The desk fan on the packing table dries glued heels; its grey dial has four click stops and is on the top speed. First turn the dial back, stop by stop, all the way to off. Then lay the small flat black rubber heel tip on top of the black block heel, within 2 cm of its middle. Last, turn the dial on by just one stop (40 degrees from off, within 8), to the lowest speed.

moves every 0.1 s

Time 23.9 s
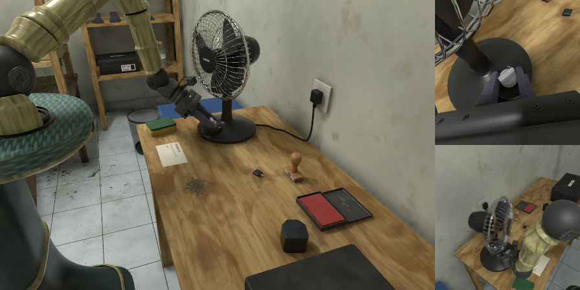C531 R496624487578560486482500402031e432513483

R500499500500481500500
R500499500500481500500
R500499500499481500500
R500499499499482500500
R500499499499483500500
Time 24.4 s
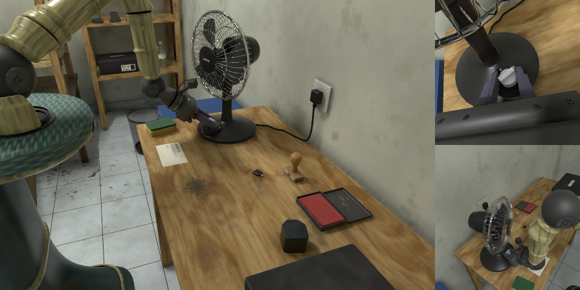C531 R496624488578560516520500402031e439511478

R500499499499486500500
R500499499499490500500
R500499499499493500500
R500499499499492500500
R500499499499489500500
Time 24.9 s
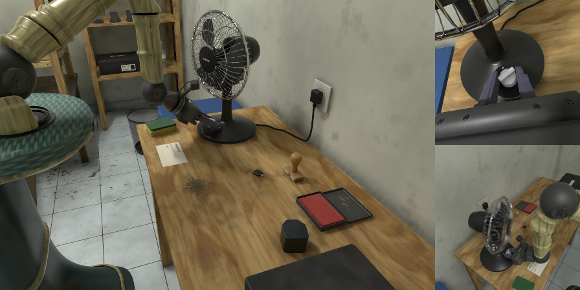C531 R495624489573560532540500408031e445510473

R500499499499485500500
R500499499499482500500
R500499499499481500500
R500499499499481500500
R501500499499481500500
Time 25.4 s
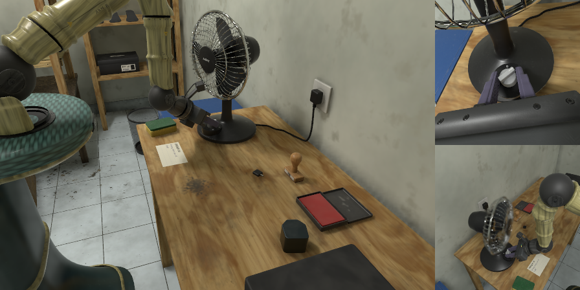C531 R495624489558560554568500427031e455510464

R501500498500482500500
R501500498500483500500
R501500498500486500500
R501500498500490500500
R501500498500492500500
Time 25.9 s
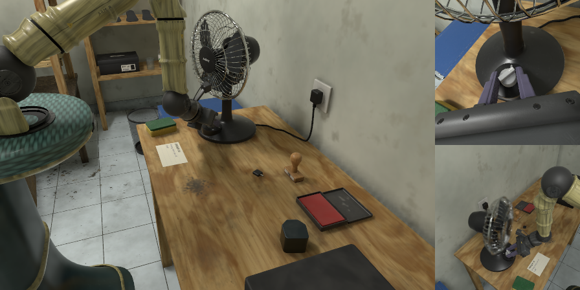C531 R495624489540560569587500450031e462511455

R501500498500492500500
R501500498500489500500
R501500499500485500500
R501500499500482500500
R501500499500482500500
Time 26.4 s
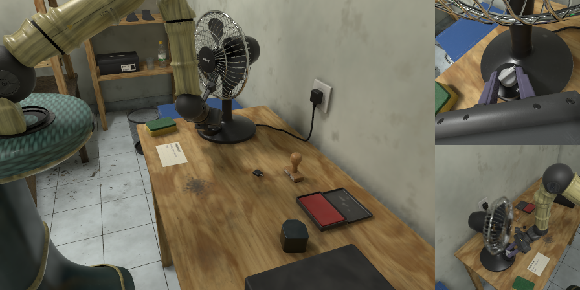C531 R494624489521561577597500474031e467511449

R501500499500481500500
R501500499500481500500
R501500499500481500500
R501500499500482500500
R501500499501486500500
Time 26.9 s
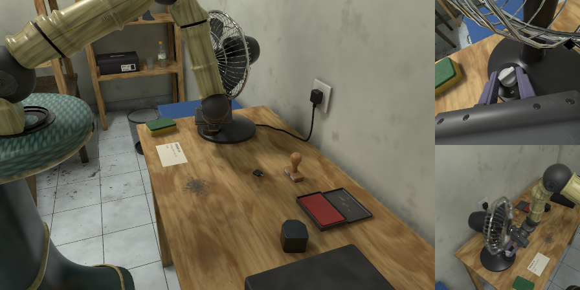C531 R494624489491561579599500511031e471515445

R502500499501490500500
R502500499500494500500
R501500500
R501500500500499499527
hold
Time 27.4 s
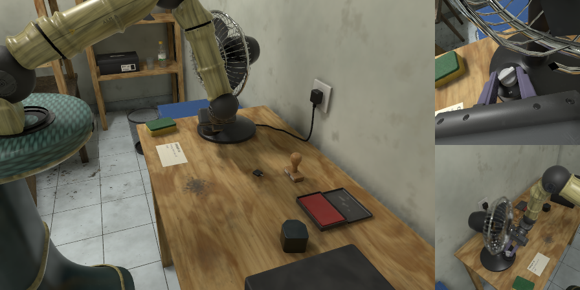C531 R494624489484560578598500520043e472516444

hold
hold
hold
hold
hold
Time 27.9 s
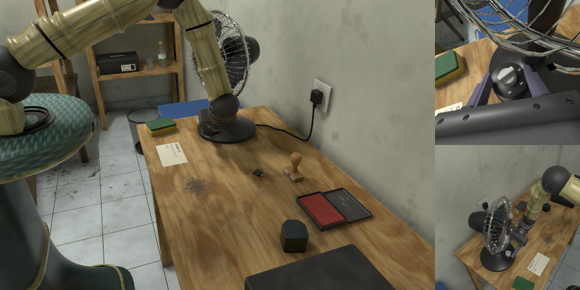C531 R494624489484560578598500521058e472516444

hold
hold
hold
hold
hold
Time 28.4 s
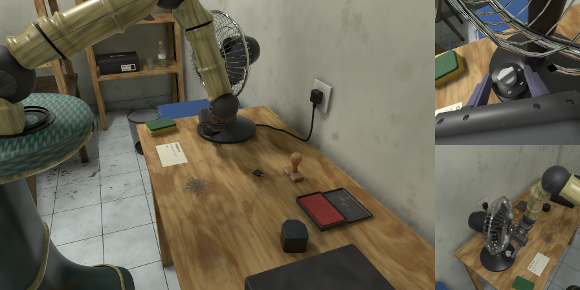C531 R494624489484560578598500521058e472516445

hold
hold
hold
hold
hold
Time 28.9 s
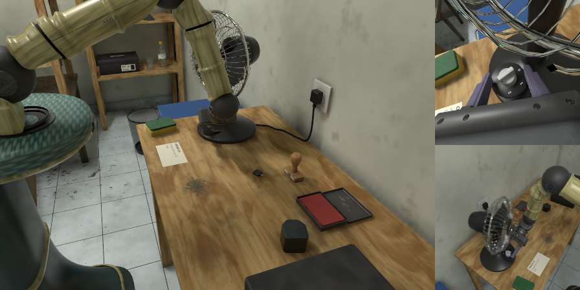C531 R494624489484560578598500521058e472516445

hold
hold
hold
hold
hold
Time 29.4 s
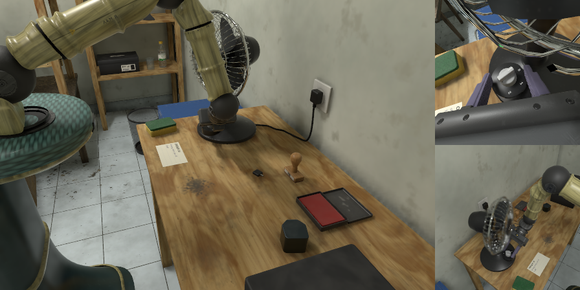C531 R494624489484560578598500521058e472516445

hold
hold
hold
hold
hold
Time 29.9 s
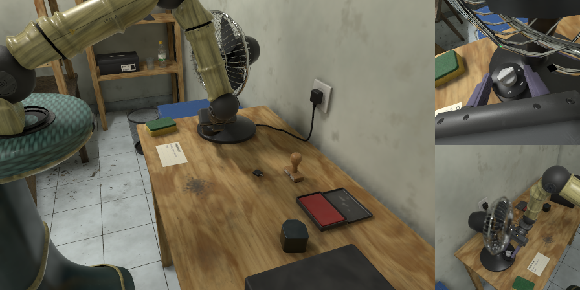C531 R494624489484560578598500521058e472516445

hold
hold
hold
hold
hold
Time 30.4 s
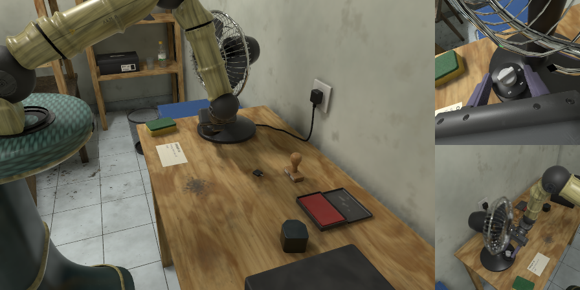C531 R494624489484560578598500521058e472516445

hold
hold
hold
hold
hold
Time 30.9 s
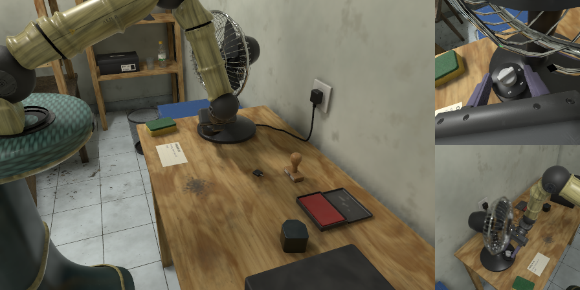C531 R494624489484560578598500521058e472516445

hold
hold
hold
hold
hold
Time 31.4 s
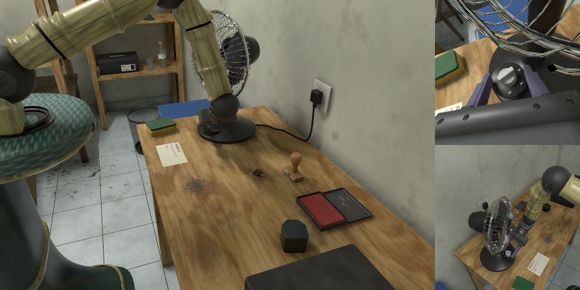C531 R494624489484560578598500521058e472516445

hold
hold
hold
hold
hold
